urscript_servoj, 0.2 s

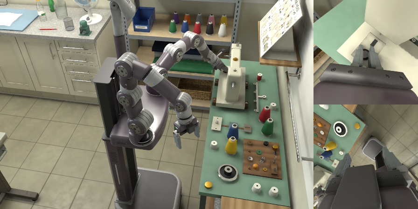R joints 14 -15 6 132 0 50 30, 298 -247 332, 13 -3 -99, -70 -71 -7, 94. L joints 58 64 9 72 -72 -21 -131, 455 685 78, 62 36 -70, 49 -87 -1, 19. Torso joints 729. Base. Camera 399 -1201 1418, -18 72 -67, 98 20 -4
servoj([0.2486, -0.2671, 0.1038, 2.2960, 0.0038, 0.8711, 0.5272]) # right
rq_move(0) # right
servoj([1.0177, 1.1095, 0.1615, 1.2572, -1.2526, -0.3652, -2.2857]) # left
rq_move(205) # left
set_torso([0.729])
set_base([0.000, 0.000, 0.0000])

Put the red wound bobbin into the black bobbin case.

servoj([1.0186, 1.1158, 0.1630, 1.2518, -1.2498, -0.3686, -2.2878]) # left
rq_move(255) # left
set_base([0.000, 0.000, 0.0002])
